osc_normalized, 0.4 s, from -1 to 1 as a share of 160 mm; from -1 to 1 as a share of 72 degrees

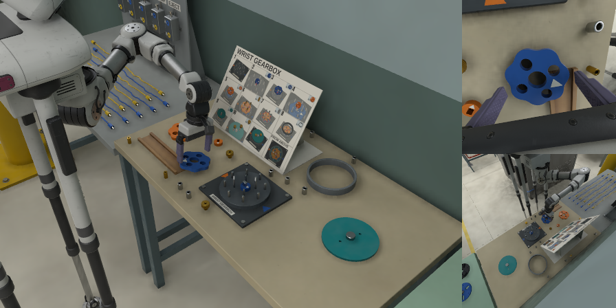R 519 -169 49, -16 0 -99, -98 -10 15, 110. Base. Camera -139 -1209 998, 49 62 -62, 78 -63 -2

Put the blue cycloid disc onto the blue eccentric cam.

[-0.007, 0.001, -0.107, -0.005, 0.009, 0.003, -1.00, 0.000, 0.000, 0.000]
